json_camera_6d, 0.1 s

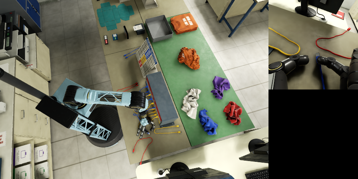R 160 440 1582, 32 91 26, -88 39 -27, 20, tips 0 -23 158, 30 119 162, 0 20 160, -30 125 157. Camera 1659, -5 -37 -93
{"arm": {"position": [0.160, 0.440, 1.582], "rotation": [0.354, 0.144, -0.924, -0.878, 0.393, -0.275], "gripper": 0.020, "thumb": [0.000, -0.023, 0.158], "index": [0.030, 0.119, 0.162], "middle": [0.000, 0.020, 0.160], "ring": [-0.030, 0.125, 0.157]}}

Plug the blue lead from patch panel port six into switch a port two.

{"arm": {"position": [0.157, 0.444, 1.583], "rotation": [0.352, 0.144, -0.925, -0.878, 0.392, -0.273], "gripper": 0.020, "thumb": [0.000, -0.024, 0.158], "index": [0.030, 0.124, 0.157], "middle": [0.000, 0.021, 0.160], "ring": [-0.030, 0.125, 0.156]}}
